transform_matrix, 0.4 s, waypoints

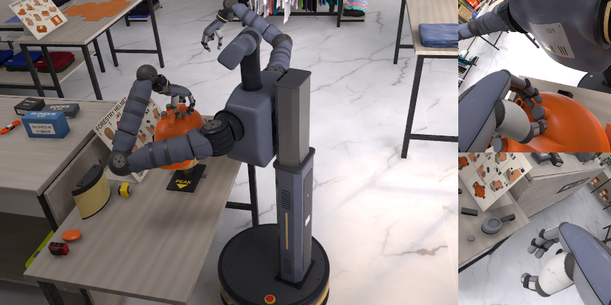R 512 -459 327, 0 0 -100, 76 64 0, 33, tips 15 23 124, 24 70 125, 7 71 125, -10 40 66, -21 40 59. L 279 122 330, 1 -4 -100, 43 90 -3, 27, tips 14 -25 124, 24 -66 125, 6 -67 124, -11 -42 57, -22 -41 51. Base. Camera -665 1247 1163, 46 -67 -58, -86 -50 -9
right matrix: -0.645 0.764 -0.001 0.512 0.764 0.645 -0.001 -0.459 0.000 -0.002 -1.000 0.327; gripper: 0.033; thumb: 0.015 0.023 0.124; index: 0.024 0.070 0.125; middle: 0.007 0.071 0.125; ring: -0.010 0.040 0.066; little: -0.021 0.040 0.059
left matrix: -0.904 0.428 0.011 0.279 0.427 0.903 -0.040 0.122 -0.027 -0.031 -0.999 0.330; gripper: 0.027; thumb: 0.014 -0.025 0.124; index: 0.024 -0.066 0.125; middle: 0.006 -0.067 0.124; ring: -0.011 -0.042 0.057; little: -0.022 -0.041 0.051
base: 0.000 0.000 0.000

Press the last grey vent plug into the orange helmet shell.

right matrix: -0.645 0.764 -0.001 0.511 0.764 0.645 -0.001 -0.459 0.000 -0.002 -1.000 0.328; gripper: 0.032; thumb: 0.016 0.022 0.124
left matrix: -0.904 0.428 0.011 0.279 0.428 0.903 -0.040 0.122 -0.027 -0.031 -0.999 0.332; gripper: 0.033; thumb: 0.014 -0.022 0.124; index: 0.023 -0.071 0.125; middle: 0.006 -0.070 0.125; ring: -0.011 -0.040 0.064; little: -0.021 -0.039 0.056
base: 0.000 0.000 -0.001
